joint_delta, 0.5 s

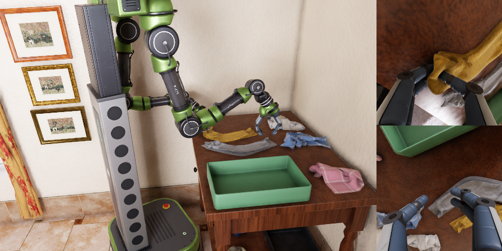R joints 10 7 110 -18 -81 -155, 538 -338 903, 0 0 -100, -78 62 0, 43, tips 0 -31 145, 12 30 147, -12 30 146. L joints -12 -18 107 56 -50 113, 423 39 786, 22 -34 -91, 50 -76 40, 0, tips 0 5 140, 12 -7 144, -12 -8 144. Torso joints 629. Base. Camera -327 -1252 1542, 39 81 -43, 89 -46 -5

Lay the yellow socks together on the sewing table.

R500500500500500500501t500500500i500500500m500501500 L401588520192349787500t500481489i500518491m500518492 B500500500
